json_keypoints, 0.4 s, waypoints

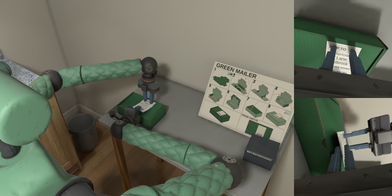R 715 200 86, 94 27 -22, 23 2 97, 8. L 809 207 79, -14 0 -99, 2 -100 0, 30. Base. Camera -44 -540 1007, 58 52 -63, 62 -78 -7
{"right": {"points": [602.8, 167.8, 112.2, 712.0, 200.0, 71.7, 718.4, 200.6, 99.4]}, "left": {"points": [825.3, 207.8, 197.9, 809.2, 182.0, 79.1, 808.3, 232.4, 79.0]}, "base": [0.0, 0.0, 0.000]}

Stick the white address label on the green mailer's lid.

{"right": {"points": [558.7, 155.0, 124.8, 668.1, 187.1, 84.5, 674.5, 187.7, 113.1]}, "left": {"points": [825.3, 207.7, 193.6, 808.8, 182.1, 74.8, 807.9, 232.6, 74.8]}, "base": [0.2, 0.1, 0.000]}
